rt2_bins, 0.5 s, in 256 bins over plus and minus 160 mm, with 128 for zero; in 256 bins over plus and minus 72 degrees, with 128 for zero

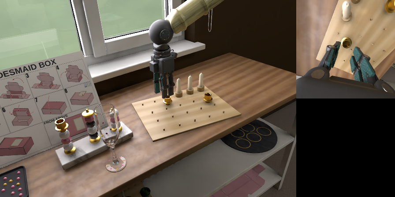R 711 -204 843, 0 1 -100, -95 30 0, 40. Camera 207 423 1286, 59 -62 -51, -75 -65 -8

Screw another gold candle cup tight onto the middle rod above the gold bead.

0 126 117 116 128 128 128 163
